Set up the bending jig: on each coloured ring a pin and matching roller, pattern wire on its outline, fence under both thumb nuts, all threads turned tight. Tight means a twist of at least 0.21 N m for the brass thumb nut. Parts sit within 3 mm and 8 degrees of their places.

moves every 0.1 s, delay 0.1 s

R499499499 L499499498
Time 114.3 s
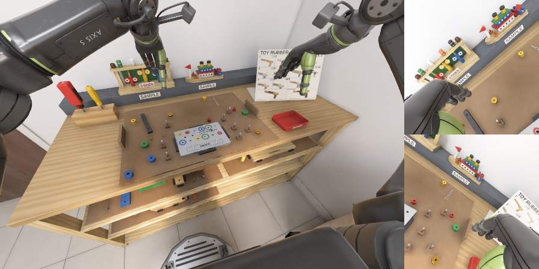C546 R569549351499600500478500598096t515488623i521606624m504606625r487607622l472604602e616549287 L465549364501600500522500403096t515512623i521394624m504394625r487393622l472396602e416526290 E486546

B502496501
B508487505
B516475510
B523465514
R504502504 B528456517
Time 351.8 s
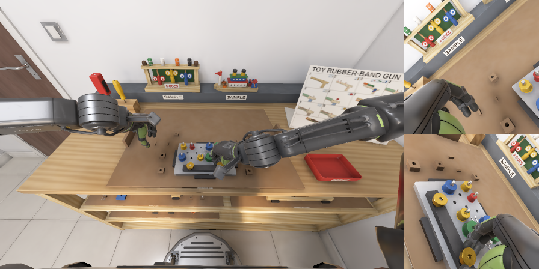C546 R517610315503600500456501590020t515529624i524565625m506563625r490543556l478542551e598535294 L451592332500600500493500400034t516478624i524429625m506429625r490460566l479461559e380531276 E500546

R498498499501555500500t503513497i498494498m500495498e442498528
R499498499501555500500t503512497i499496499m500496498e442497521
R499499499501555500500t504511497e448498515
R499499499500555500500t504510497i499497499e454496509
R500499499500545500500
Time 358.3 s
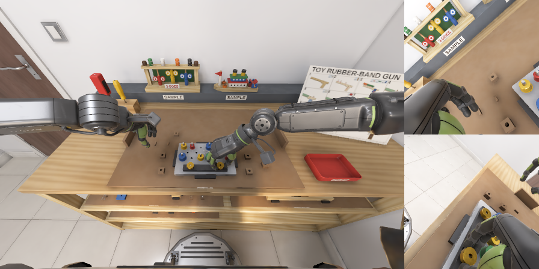C546 R517610315502600500400502503020t516531624i524566625m506565625r490542556l478542551e603535291 L451592332500600500493500400034t516478624i524429625m506429625r490460566l479461559e380531276 E500546

R500498501502516500500e488470496
R500498501502515500500e480462497
R501498501501516499500
R501498500501515499500e482474498
R501498500501516499500
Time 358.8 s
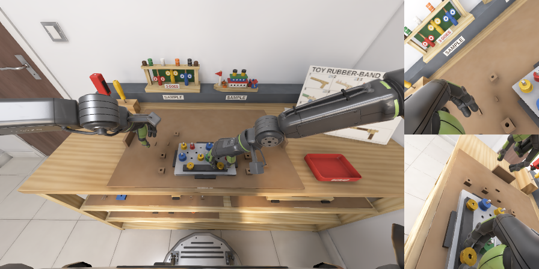C546 R517610315502600500407502535020t516530624i524565625m506565625r490542556l478542551e596518288 L451592332500600500493500400034t516478624i524429625m506429625r490460566l479461559e380531276 E500546

R500498500501524500500i499493498m500494497r499501500e520530502
R500498500501532500500t500509497i499495499m500497498e525547506
R501497501501536500500t500512496i499495499m500496498e512541510
R500498501501542500500t500510497i499495499m500496499
R499498501502548501500t500511497i499494498e471510524
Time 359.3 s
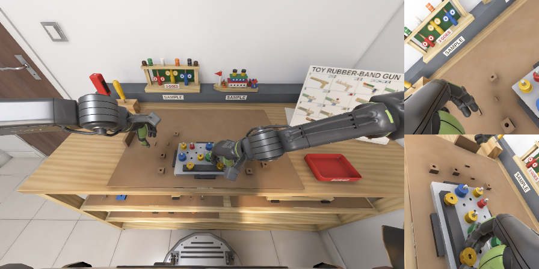C546 R516611314503600500438502579021t515530624i524566625m506565625r490543556l478542551e601531290 L451592332500600500493500400034t516478624i524429625m506429625r490460566l479461559e379531276 E500546

R499498501502553501500t501515496i499492498m500494498
R499498501501555500500t501518495e446501530
R500498500500555500500e441495524
R500499500501555500500t503517495i499495498
R500499500501555499500t504515496i499495499m500495498e452505514
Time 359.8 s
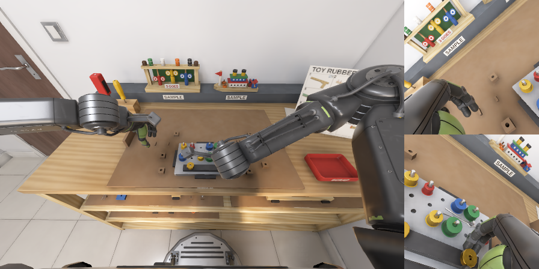C546 R517610315501600500534499594020t513529624i524563625m506565625r490543556l478542551e579534304 L451592332500600500493500400034t516478624i524429625m506429625r490460566l479461559e380531276 E500546

R501499499500554499500t504514496i499496499m500496498e460504509
R501499499500537499500
R500499499500514499500t504513496
hold
hold
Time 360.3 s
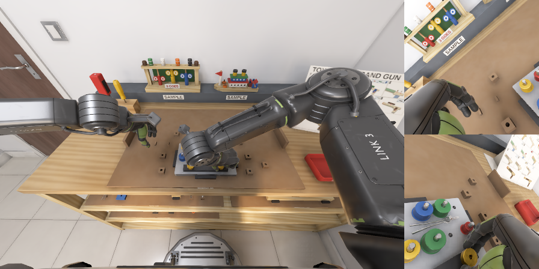C546 R517610315502600501583498555020t513529624i524564625m507566625r490543556l478542551e564537309 L451592332500600500493500400034t516478624i524429625m506429625r490460566l479461559e380531276 E500546

R501499500499498500500t504511497
R501499500500496500500t501505499i499498499m500498499
R501499499500495500500t500499500i500501500m500501500
R501499499500492500500t499497500i500503500m500503500
R501499500499475500500t499496500i500504500m500505500e511489495
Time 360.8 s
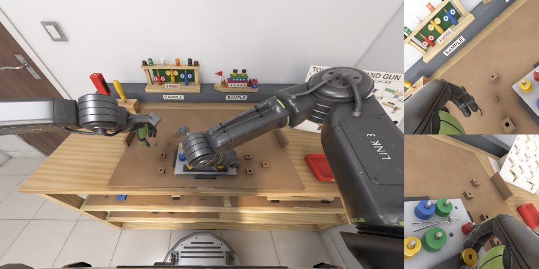C546 R517610315502600501580498561023t514528624i524565625m507566625r490543556l478542551e564537309 L451592332500600500493500400034t516478624i524429625m506429625r490460566l479461559e380531276 E500546

R501499499499456499500
R502499498499448499500t500498500m500501500
R503499498499447500500e546491483
R502498499500446500500t501499500i500501500r500498503l500498504
R502498499500447500500r500499503l500499503
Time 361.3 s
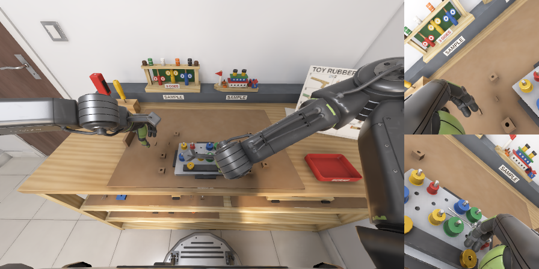C546 R517610315502600500506499600030t513525624i524569625m507570625r490543556l478542551e580531303 L451592332500600500493500400034t516478624i524429625m506429625r490460566l479461559e380531276 E500546

R502499500499449500500t502499500m500501500r500498506l501498506e548497471
R502500500499451500500r500499503
R501500499499459500500r500500502l500500503
R501499499499467500500r500500502l500500502e506486488
R500499499499471500500e494474492
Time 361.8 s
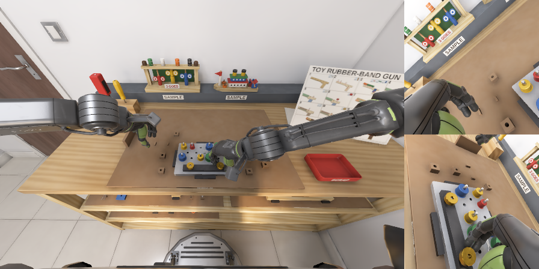C546 R517611314503600500427502568032t515524624i524570625m507570625r490541562l478540557e601529290 L451592332500600500493500400034t516478624i524429625m506429625r490460566l479461559e380531276 E500546

R500500499499473500500r500500502
R501499500500477500500r500500502l501500501
R500498502501482500500l501500501e496495501
R500499501501483500500
R501500499500483500500r500499501
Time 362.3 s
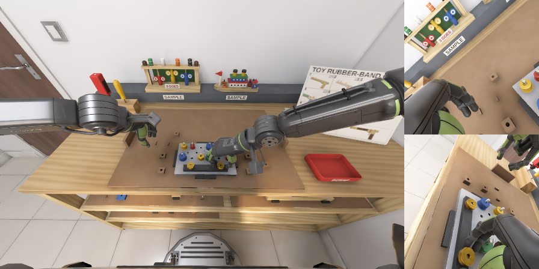C546 R517610315503600501405502531032t515524624i524570625m507570625r490541565l479539559e596517288 L451592332500600500493500400034t516478624i524429625m506429625r490460566l479461559e380531276 E500546

R502499499499483500500
R501499499499482500500
R500500499500475500500
R500500499500465500500
R500500499499457500500
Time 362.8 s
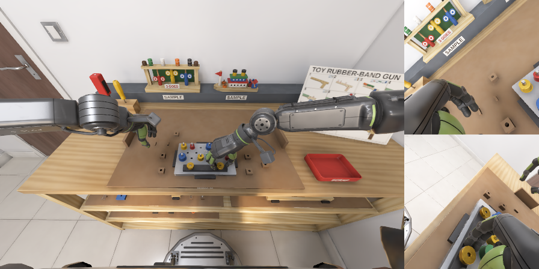C546 R517610315503600501401503490032t515524624i524570625m507570625r490540566l479539559e603534290 L451592332500600500493500400034t516478624i524429625m506429625r490460566l479461559e380531276 E500546

R500500499499451499500e474519523
R500500499499448499500
R499499499499446500500e459510525
R500500498499446500500
R500499498500446499500e455502519
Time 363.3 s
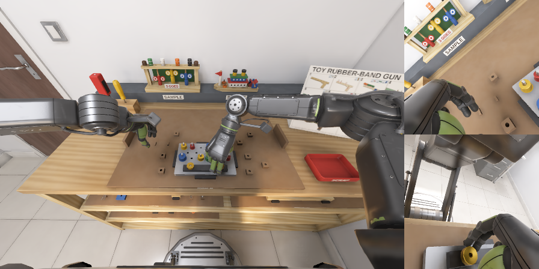C546 R517610315501600500451501413032t515524624i524570625m507570625r490540566l479539559e589545302 L451592332500600500493500400034t516478624i524429625m506429625r490460566l479461559e380531276 E500546

R501500498500447499500
R501499499500446499500e460497511
R501500499500447499500
R501499499500446499500e469495505
R501499499500452499500t500504500i500495500m500496500
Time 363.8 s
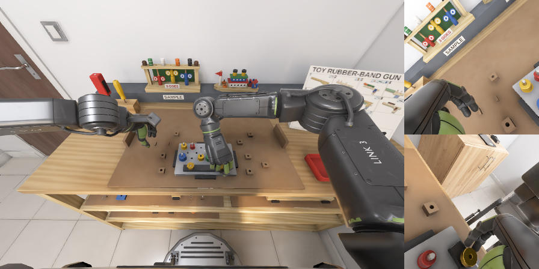C546 R517610315501600500549500413032t515524624i524570625m507570625r490540566l479539559e568546309 L451592332500600500493500400034t516478624i524429625m506429625r490460566l479461559e380531276 E500546

R501499500500472499500
R501499499500489500500
Rt500503500i500497500m500496500
Rt500502500i500499500m500499500
Rt501513497i499494499m500495499r500500499l500500499
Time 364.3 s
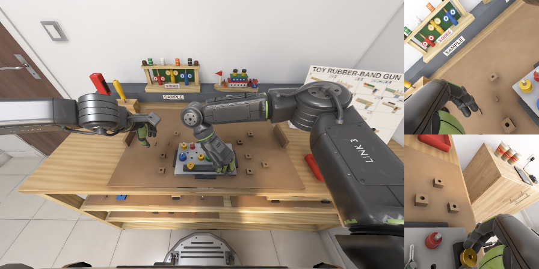C546 R517610315502600500577499437023t515527624i524565625m507566625r490540566l479539559e562544310 L451592332500600500493500400034t516478624i524429625m506429625r490460566l479461559e380531276 E500546

R501499499501507500500t502524492i498488496m499490496r500500497l500500497
R501500500501527500500t503528489i498486495m499488495l501500497e510502499
R502500499501546500500t503524491i498488496r500500497
R502499499501554500500t503517495i498490497m500491497r500500497l501501498e527505496
R502499499501555501500t503515496i498491498m500492498l500500498e533501493
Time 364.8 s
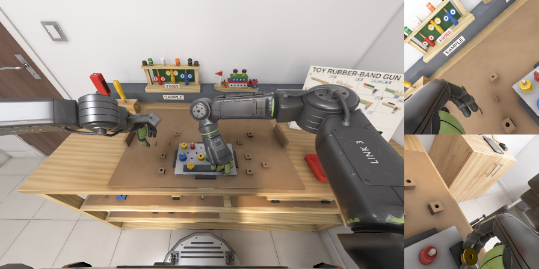C546 R517610315503600501539500408019t514530624i524564625m506565624r490540562l479539556e567546310 L451592332500600500493500400034t516478624i524429625m506429625r490460566l479461559e380531276 E500546

R501499500501555501500r500500497l500500498
R501499500501554501500r500501497l500500498e541499486
R502499500502555501500i498492497m500493497l500501498
R502499501502555501500t502512497i499493498m500494498r500501498l500501498e546495477
R502499501502555501500t502510497i499494498m500495498r500501498l500501498e541489475
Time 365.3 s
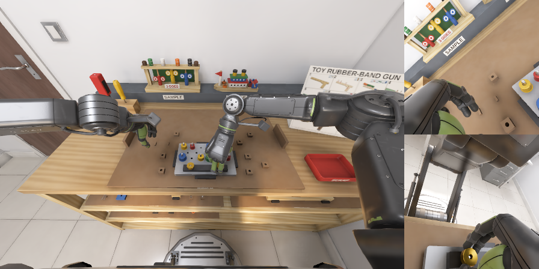C546 R517610314503600500440502420020t515530624i524564625m506565625r490541558l478540553e587546303 L451592332500600500493500400034t516478624i524429625m506429625r490460566l479461559e380531276 E500546

R502499501502553501500t502509498i499493498
R502499501502548501500r500501499l500501499e526480477
R501499501503544501500i498492498m500494498r500501499
R501498501502535501500i498491498
R501498501501524501500e496470492
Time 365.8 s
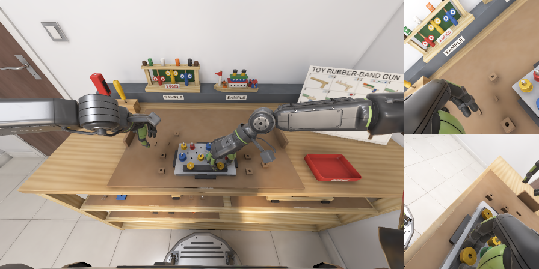C546 R517611315502600500400502499020t516530624i524565626m506565625r490542556l478542551e603536291 L451592332500600500493500400034t516478624i524429625m506429625r490460566l479461559e380531276 E500546

R501498501502518500500
R501498501502515499500t500509497i498493498r499501500e484466496
R501498501502515500500t499508498m500496499
R502498500501515500500i499494498m500497499e480469497
R502499499501515500500i499493498e493488498
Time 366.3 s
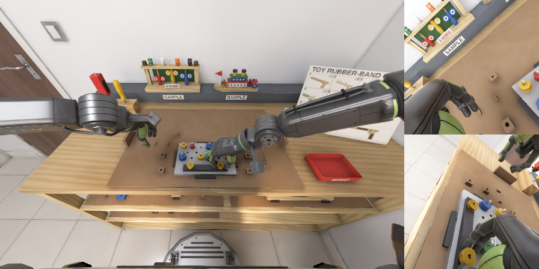C546 R517610315502600500406502534021t516529624i524565626m506564625r490543556l478542551e596519288 L451592332500600500493500400034t516478624i524429625m506429625r490460566l479461559e380531276 E500546

R501499499501520499500t499508498e515519501
R501499499501528500500e527543504
R502498501501534501500t501506498i499496499m500497499e519546507
R501498501501539500500t501505499
R500498500501546500500t501506499i499495499
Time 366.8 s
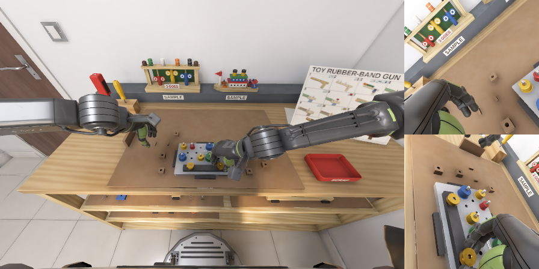C546 R517611315502600500434502575021t515529624i525565626m506565625r489543556l478542551e602530290 L451592332500600500493500400034t516478624i524429625m506429625r490460566l479461559e380531276 E500546

R499498500502551500500t500510497i498493498m500496498e462507529
R500499500501553500500t500512497e451503530
R500499499501555500500t501511497i499495498m500498499e443498527
R500499499501556500500e441497521
R500499499501555500500t503512497
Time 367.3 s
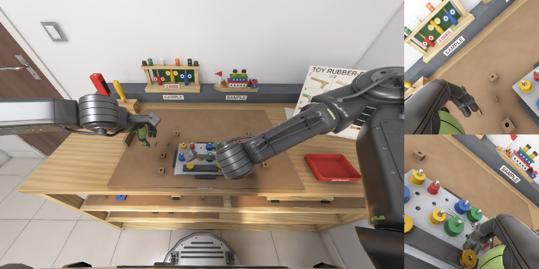C546 R517611315501600501525499597021t513528624i524563625m506564624r489543556l478542551e582535303 L451592332500600500493500400034t516478624i524429625m506429625r490460566l479461559e380531276 E500546

R500499499500555499500t504514497i499495499m500497499e459510512
R501499499500545499500m500495499e470504507
R501499499500523499500t505514496i498493498m500494498
R501499499t505513497
R501499499500501500500t505511497i499494498m500495498
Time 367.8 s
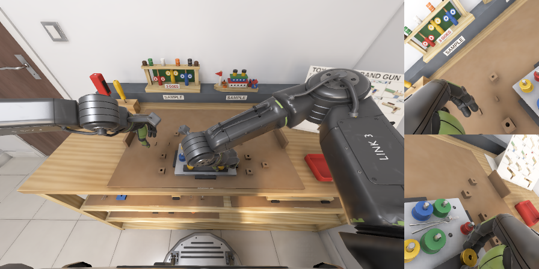C546 R517611315502600501583497556020t513529624i524564625m507565625r489543556l478542551e564538309 L451592332500600500493500400034t516478624i524429625m506429625r490460566l479461559e380531276 E500546

Rt504510498
Rm500496499
R500499500500499500500t502506499i499497500m500498500
R500499500500497500500t500501500i499500500m500499500
R501499499500496500500t500498500i500502500m500502500
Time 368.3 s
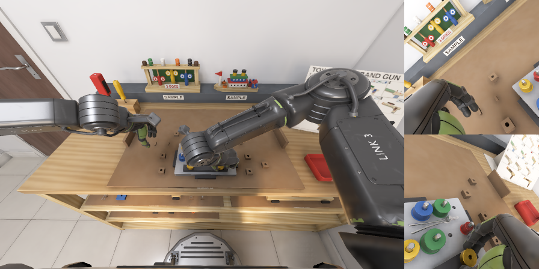C546 R517610315502600501583497556021t514528625i524564626m507565625r489543556l478542551e563537309 L451592332500600500493500400034t516478624i524429625m506429625r490460566l479461559e380531276 E500546

R501500499499495500500t500496500i500504500m500504500
R500500500499486500500t500496500i500504500m500505500
R501499499500467500500e517488494
R502499498500452500500i500502500m500501500r500499502l500499501
R502498498499447500500t501499500r500500504l500500503
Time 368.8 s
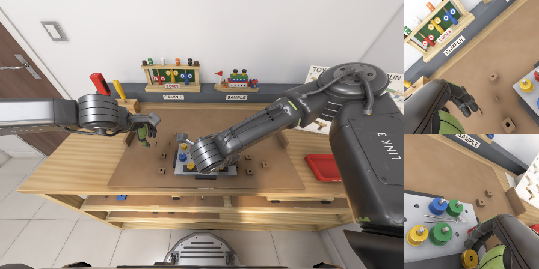C546 R517610315502600501556498583031t513524625i524569626m507570625r489543556l478542551e568535307 L451592332500600500493500400034t516478624i524429625m506429625r490460566l479461559e380531276 E500546

R502498499499446500500i500501500m500501500r500499504l500499503e549492481
R502499500500447500500m500501500l501498506
R502499500500447499500r501497504e551497472
R502500499499447499500r501498504l501500503
R502499499499453500500r500499504l501500502e531491475
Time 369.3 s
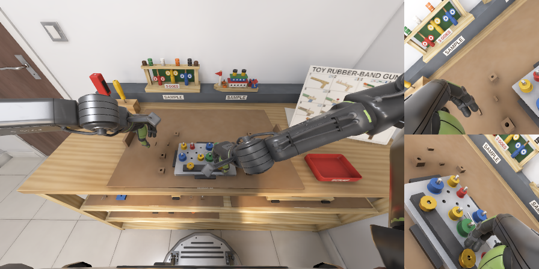C546 R517610315503600501458501591032t514523625i524570626m507571625r490540562l478539558e593531296 L451592332500600500493500400034t516478624i524429625m506429625r490460566l479461559e380531276 E500546

R501499500499462501500r500500502
R501499500499469500500r500500502
R500500499499472500500l500500501e486469494
R500499499499475500500e478466497
R501499501501480500500e488484499
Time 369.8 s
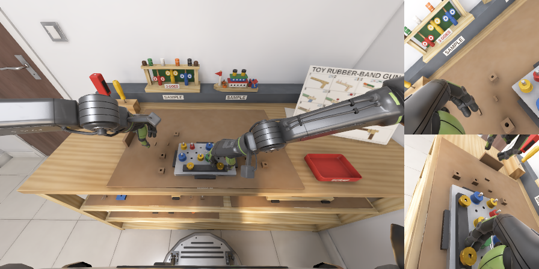C546 R517611314503600500411502546032t514523625i524570626m507571625r490540566l479539559e598521288 L451592332500600500493500400034t516478624i524429625m506429625r490460566l479461559e380531276 E500546

R500499502501482500500
R501500500500482500500e520533504
R501499499500483500500
R502499499500483500500
R501500499499479500500
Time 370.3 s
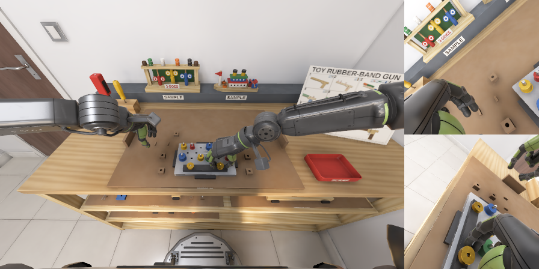C546 R517611315502600501401502514032t514523625i524570626m507571625r490540566l479539560e601527289 L451592332500600500493500400034t516478624i524429625m506429625r490460566l479461559e380531276 E500546

R500500499499469499500
R500500499499460499500
R500500499499453500500e481524520
R500500499499449500500
R499500498499447499500e463510524
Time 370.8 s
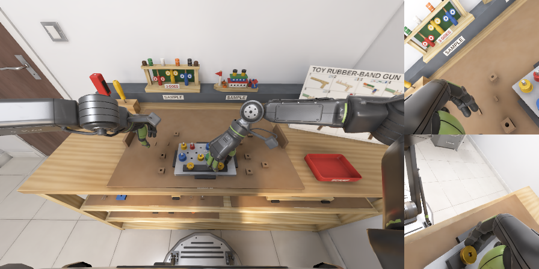C546 R517610315502600501416502446032t514523625i524570626m507571625r490540566l479539560e599542296 L451592332500600500493500400034t516478624i524429625m506429625r490460566l479461559e380531276 E500546

R500500498499447499500
R500500499500447499500e458503519
R500500498500446499500
R501499498499446499500e457497513
R501499499499446499500
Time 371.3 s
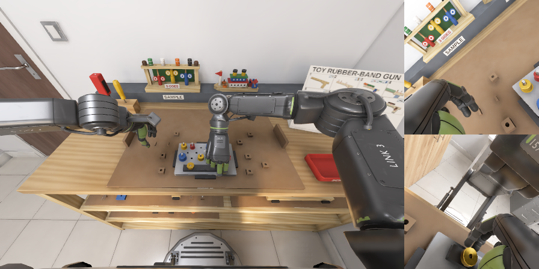C546 R517611314502600501502501400032t514523625i524570626m507570625r490540566l479539560e577547307 L451592332500600500493500400034t516478624i524429625m506429625r490460566l479461559e380531276 E500546

R501499500500446499500
R501500499500448499500t501505500i500495500m500497500e475494503
R501499499500463500500t501506500i500494500m500495500
R502499501501484500500i500497499
R503499502501495499500t497503499i501494498m500498500
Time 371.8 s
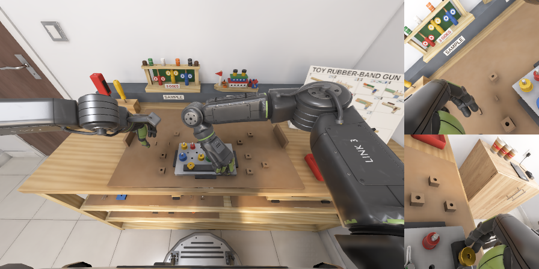C546 R517610314502600500576499435031t519524625i522573627m507567625r490540566l479539560e563544311 L451592332500600500493500400034t516478624i524429625m506429625r490460566l479461559e380531276 E500546

Rt497513496i501488497m500497498r500500499l500500499
Rt500524492i500484496m499491496r500500497l500500497
R501500499500501500500t502527490i499486496m499488495l501500497
R501499498501519501500t502521493i499490497m499490496r500500497
R501499498501541501500m500490496r500500497l501501498e518504498
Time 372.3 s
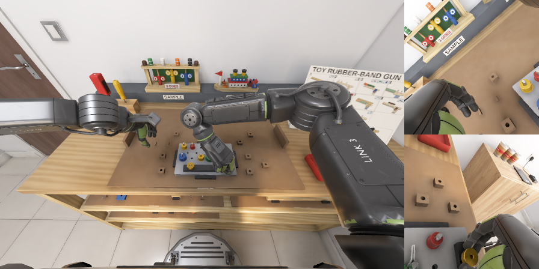C546 R517610315503600501575499434020t516530624i524564624m506566624r490540563l479539557e562544310 L451592332500600500493500400034t516478624i524429625m506429625r490460566l479461559e380531276 E500546

R502499499501552501500t502519494i498491498l500500498
R501499499501555501500t502518494i498492498m500491497r500500497l500500498e532504494
R501499499501555501500r500500497l500500498
R501499500501554500500t502515495i498493498m500493497l500501498e540498487
R501499500501554501500t502514496i499494498m500493498r500501498l500501498
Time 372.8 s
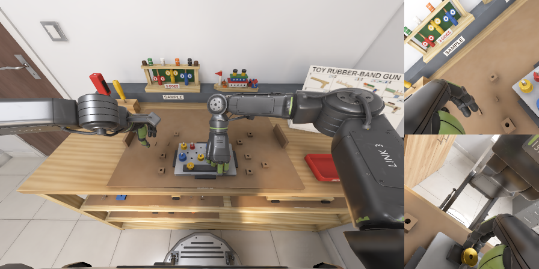C546 R517610315502600501485501401020t516530624i524564625m506566624r491540559l479540554e577546307 L451592332500600500493500400034t516478624i524429625m506429625r490460566l479461559e380531276 E500546

R501499501502555501500r499501498l500501498e545496479
R501499501502554501500t501516495i499492497m500492497e540490477
R502499501502554501500t501518494i498490497m500490496r499501499
R502498501502550501500t501518494l500501499e529483476
R501498501502545501500t502519494i498489497m499489496r500502499
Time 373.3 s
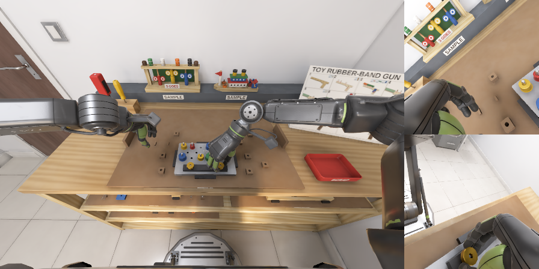C546 R517611315502600500408502462020t516531624i524565625m507566625r490541557l478541552e598542296 L451592332500600500493500400034t516478624i524429625m506429625r490460566l479461559e380531276 E500546

R501498501502539500500i498488497e507469485
R501498501502528500500
R501498501501519500500t501518494
R501498501501516500500t500517495i498489497m500492497e486468497
R501498501502516500500t500516495i498490497
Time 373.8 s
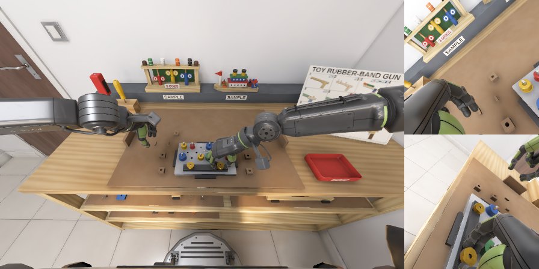C546 R517611314502600499402502519019t517530624i524565625m506565624r490542556l478542551e602529289 L451592332500600500493500400034t516478624i524429625m506429625r490460566l479461559e380531276 E500546

R501498501502516499500t500515495i498491497m500494497e476464497
R501498500501515499500t500514496m500494498
R501499499500518499500i498492498m500495498e508509500
R501499500501526499500t500511497i498494498m501496499e524538504
R501498501502533500500t501509498i499495499m501497499e522548507
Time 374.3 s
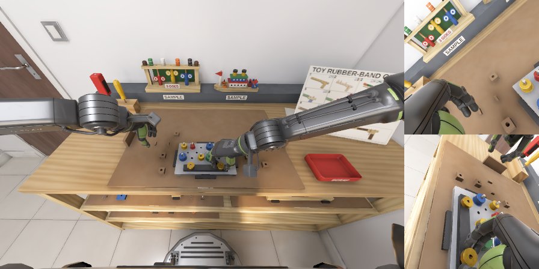C546 R517611314502600499414502551020t515530624i524564625m506565625r490542556l478542551e597519288 L451592332500600500493500400034t516478624i524429625m506429625r490460566l479461559e380531276 E500546

R501498501502538500500
R501498501501544501500
R500498501501550501500t500508497i498494498
R499498501501554500500e452503531
R499499500501555500500t501512497e444499530
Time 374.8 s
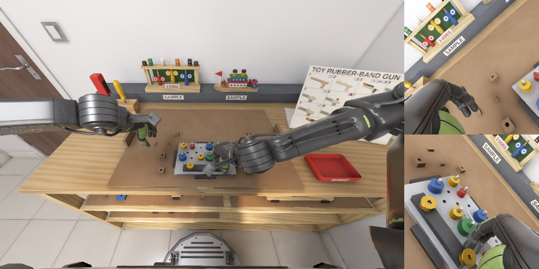C546 R517611315501600500478500598021t515528624i524564625m507564624r490542556l478542551e596536296 L451592332500600500493500400034t516478624i524429625m506429625r490460566l479461559e380531276 E500546

R500499499501555500500t503516496i499494499m500496499e442497523
R500499499501555499500t504521494i499493498m499494498
R500499499500556499500t505521493i499492497e455508513
R501499499500550500500i499490497m500492497e466504507
R501499499500530499500t505518495i499491498
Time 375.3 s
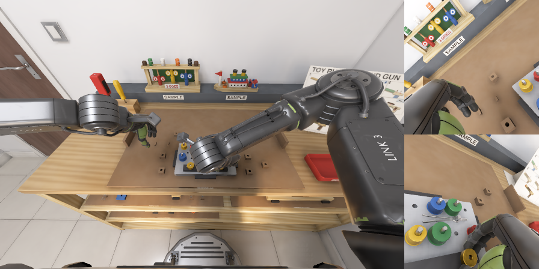C546 R517611315502600501572498569020t514529624i523564625m506564625r490542556l478542551e568538308 L451592332500600500493500400034t516478624i524429625m506429625r490460566l479461559e380531276 E500546

hold
Rt504517495m500493497
Rt504516496m499494498
Rt503510497i499494498m499496499
R501499500500498500500t501503500i500498500m500499500
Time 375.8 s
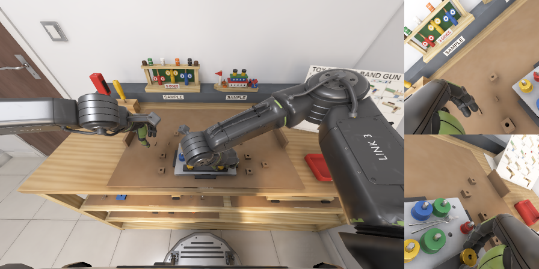C546 R517610315502600501583497556020t515529624i524564625m506564625r490542556l478542551e563538309 L451592332500600500493500400034t516478624i524429625m506429625r490460566l479461559e380531276 E500546

R501499500500496500500t500499500i500501500m501501500
R501500500500495500500t500497500i500504500m501503500
R501500500500491500500t500496500i500505500m501505500
R501499499499474500500m500504500
R501499499499456500500m500502500e527487492
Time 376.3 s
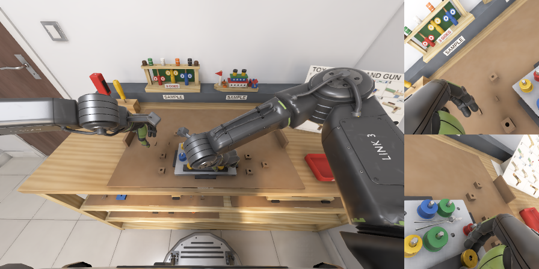C546 R517611315503600501574497567028t514525625i524568625m507568625r490542556l478542551e565537309 L451592332500600500493500400034t516478624i524429625m506429625r490460566l479461559e380531276 E500546

R502499499499449500500i500501500r500500503l501498502
R502498498499448500500i500501500r500499504l500499502e544490483
R502499499500448500500m499500500r500498507l501498506
R501499499500449500500r500499504l500499503e551497475
R502499499499449500500r500500504l501498503
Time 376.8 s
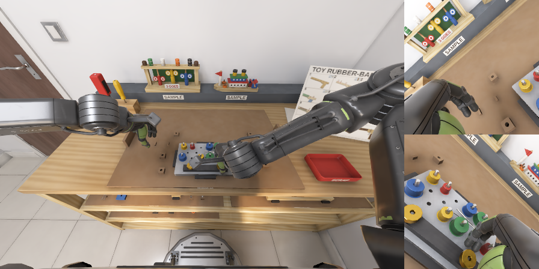C546 R517611315503600501487500599031t514524625i524570626m507570625r490541562l479540555e586532301 L451592332500600500493500400034t516478624i524429625m506429625r490460566l479461559e380531276 E500546

R502499499499449499500m500501500r500500502l500499503e538493472
R502499500499454500500r500500502l500500503
R501499499499460500500r500500502l500500502e505478486
R499500497499466500500e485465494
R498499495498473501500i501495499r500499501e478466497
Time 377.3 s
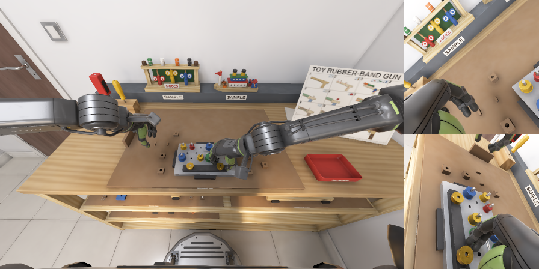C546 R517611315503600501417502555034t514524625i522574626m506571625r490541565l478539559e600526288 L451592332500600500493500400034t516478624i524429625m506429625r490460566l479461559e379531275 E500546

R498499495499480501500i502494499e488485500
R497499494499482500500i503493499e505511503
R498499492499482500500i503493498e516532505
R501500497499482500500i501499500e521540504
R502501501499478500500i501502500l500500501e516544506
